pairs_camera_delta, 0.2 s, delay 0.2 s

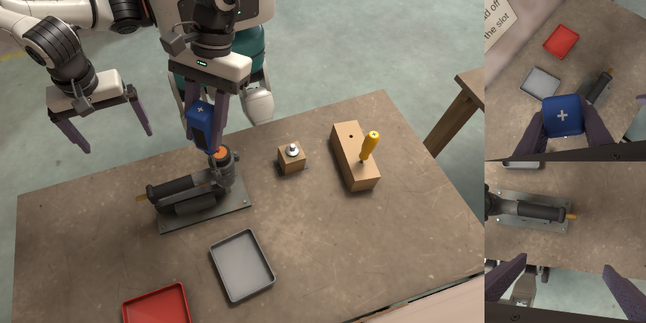R -277 -53 729, 6 50 86, -95 29 -10, 128. L -72 -46 618, -13 78 62, -89 -37 28, 42. Camera 854, -6 -50 -86

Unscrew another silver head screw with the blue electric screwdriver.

R: position x=+0 y=+1 z=+0 rotation rx=+0.1 ry=+0.0 rz=+0.0 | L: position x=-14 y=-18 z=-16 rotation rx=+0.0 ry=+0.2 rz=+0.0 grip=-10
